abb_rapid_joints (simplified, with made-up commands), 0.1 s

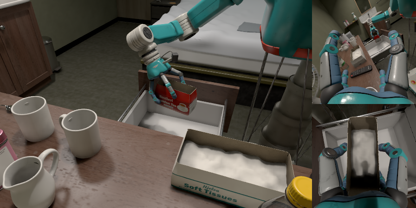R joints -20 43 28 106 86 -98 51, 248 -467 803, 14 59 -80, 55 -72 -43, 89, tips 0 -51 124, 48 0 123, 0 52 123, -52 0 124. L joints 33 21 -7 91 -69 86 -136, 443 93 1016, -19 -98 -8, -95 17 27, 126, tips 0 73 123, 73 0 123, 0 -73 123, -73 0 123. Torso joints 434. Camera 872 -311 1224, -76 -26 -59, -33 94 1
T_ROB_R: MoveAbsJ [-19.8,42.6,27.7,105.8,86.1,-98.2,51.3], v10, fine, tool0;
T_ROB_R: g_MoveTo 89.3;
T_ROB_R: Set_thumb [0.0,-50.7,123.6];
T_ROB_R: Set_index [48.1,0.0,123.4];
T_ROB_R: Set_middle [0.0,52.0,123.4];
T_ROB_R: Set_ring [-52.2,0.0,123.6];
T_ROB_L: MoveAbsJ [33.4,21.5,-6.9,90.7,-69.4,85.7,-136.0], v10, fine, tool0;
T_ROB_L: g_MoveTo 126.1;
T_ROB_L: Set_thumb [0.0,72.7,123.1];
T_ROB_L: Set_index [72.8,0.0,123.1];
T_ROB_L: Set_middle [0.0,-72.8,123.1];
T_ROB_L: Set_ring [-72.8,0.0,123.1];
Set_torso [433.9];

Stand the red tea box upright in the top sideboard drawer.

T_ROB_R: MoveAbsJ [-21.0,45.4,22.6,101.4,87.2,-97.5,40.0], v300, fine, tool0;
T_ROB_R: g_MoveTo 74.8;
T_ROB_R: Set_thumb [-1.0,-45.0,123.6];
T_ROB_R: Set_index [40.9,-3.0,123.3];
T_ROB_R: Set_middle [-5.0,40.0,123.4];
T_ROB_R: Set_ring [-36.2,-3.0,122.6];
T_ROB_L: MoveAbsJ [33.4,21.5,-6.9,90.6,-69.4,85.7,-136.0], v10, fine, tool0;
